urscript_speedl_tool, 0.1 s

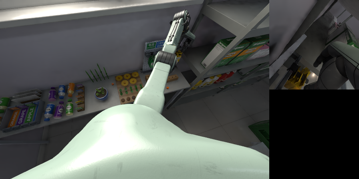R 407 489 693, 4 100 -8, 96 -2 29, 37, tips 19 17 149, 19 94 150, 8 52 90, -13 48 80. Base. Camera 1607, 0 87 50, 100 0 0

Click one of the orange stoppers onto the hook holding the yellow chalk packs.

speedl(in_tool([0.001, 0.004, -0.001, 0.00, 0.00, 0.00]), a=5)
rq_move(173)
set_thumb([0.000, 0.000, 0.000])
set_index([0.000, 0.000, 0.000])
set_middle([0.000, 0.000, 0.000])
set_ring([0.000, 0.000, 0.000])
set_base([0.000, 0.000, 0.00])
